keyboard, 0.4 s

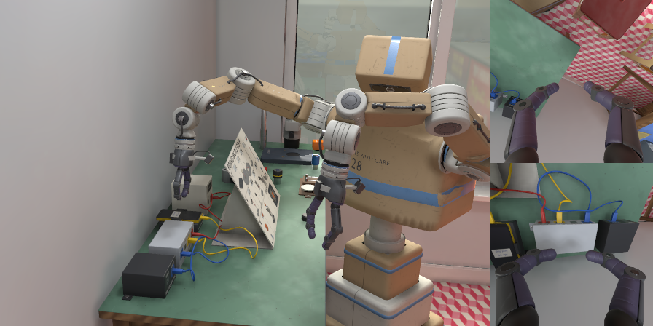R -177 614 1447, -6 97 -23, -14 -23 -96, 42, tips 0 -30 131, 0 29 131. L 176 554 1091, -16 98 -8, 43 0 -90, 40, tips 0 28 146, 0 -28 147. Base. Camera 785, 0 33 95, 100 -1 0

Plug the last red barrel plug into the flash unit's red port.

R> a2 r26 s14 i1 j1 z12 thumb 0 -2 3 index 0 2 3
